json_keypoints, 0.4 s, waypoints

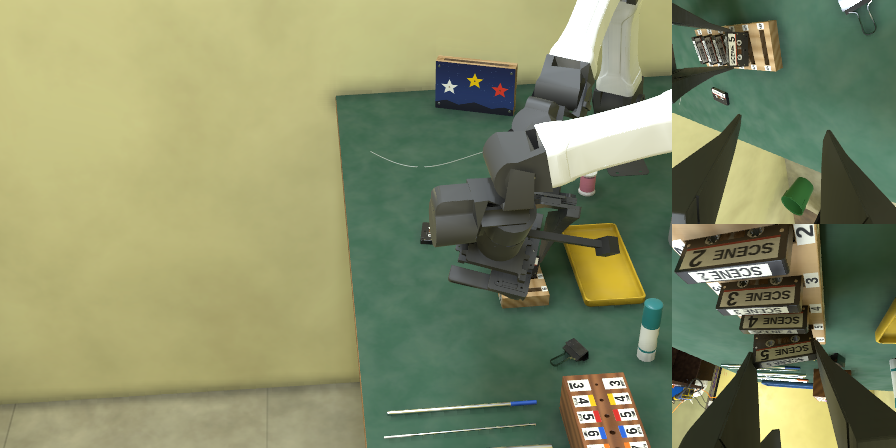R 296 68 55, 21 60 -77, -97 6 -22, 49. L 334 231 150, 3 -55 -83, 31 80 -52, 68. Camera 590 1396 1079, -1 -81 -58, -100 4 -4
{"right": {"points": [270.4, -3.3, 148.2, 329.4, 66.1, 62.8, 262.0, 70.4, 47.8]}, "left": {"points": [330.4, 297.9, 249.3, 348.1, 266.3, 126.7, 320.4, 196.3, 172.4]}}

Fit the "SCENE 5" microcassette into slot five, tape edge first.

{"right": {"points": [277.3, 23.5, 159.2, 328.3, 75.5, 58.5, 264.6, 76.1, 47.3]}, "left": {"points": [330.1, 297.8, 249.3, 348.1, 266.3, 126.8, 320.3, 196.2, 172.3]}}
